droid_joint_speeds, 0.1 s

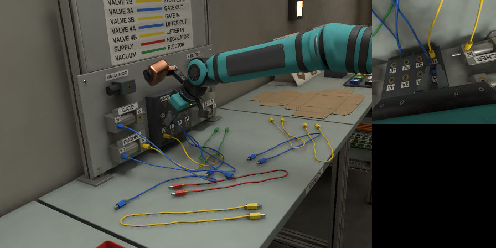R joints -25 12 90 9 36 -13, 832 383 124, 56 37 -74, -55 84 0, 14. Camera -236 702 472, 90 -31 -31, -35 -93 -7

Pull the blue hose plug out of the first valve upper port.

[0.08, -0.10, 0.21, 0.12, -0.10, -0.17, 1.00]
